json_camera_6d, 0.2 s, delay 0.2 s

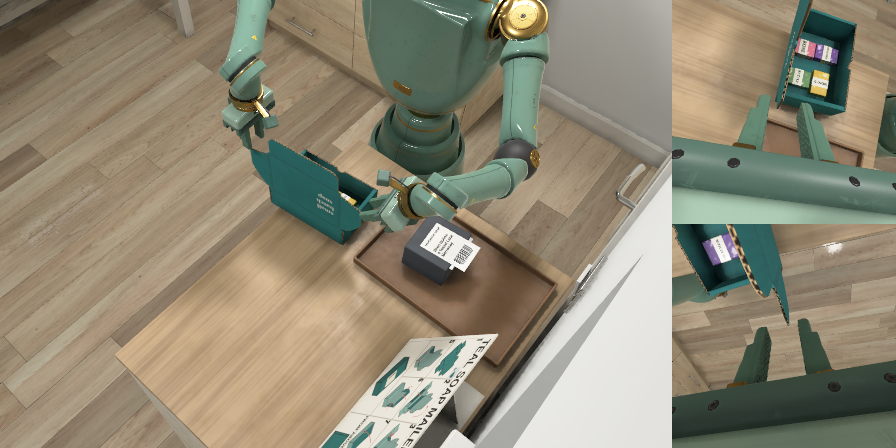R -184 -191 1360, -2 51 86, -62 67 -41, 30. L 73 -30 1281, -57 9 82, 54 -71 45, 30. Base. Camera 2061, 2 -55 -84
{"right": {"position": [-0.184, -0.191, 1.360], "rotation": [0.781, 0.545, -0.304, -0.624, 0.667, -0.407], "gripper": 0.030}, "left": {"position": [0.073, -0.030, 1.281], "rotation": [-0.622, -0.698, -0.355, 0.538, -0.710, 0.454], "gripper": 0.030}, "base": [0.000, 0.000, 0.000]}

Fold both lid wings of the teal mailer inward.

{"right": {"position": [-0.185, -0.182, 1.377], "rotation": [0.790, 0.537, -0.297, -0.613, 0.674, -0.411], "gripper": 0.030}, "left": {"position": [0.062, -0.029, 1.296], "rotation": [-0.629, -0.689, -0.362, 0.523, -0.718, 0.458], "gripper": 0.030}, "base": [0.000, 0.000, 0.000]}
